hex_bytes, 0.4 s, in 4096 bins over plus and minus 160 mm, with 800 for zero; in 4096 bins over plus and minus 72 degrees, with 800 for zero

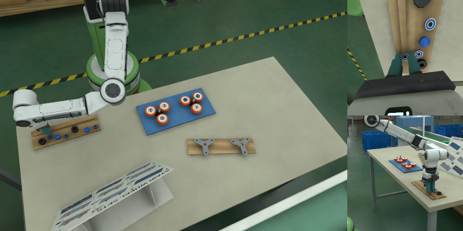R -500 1011 519, 0 100 0, 51 0 -86, 21. Base. Camera 1041, 7 85 52, 100 -8 0

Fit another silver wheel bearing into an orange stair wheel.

8E88454B7800800800FFF800800800
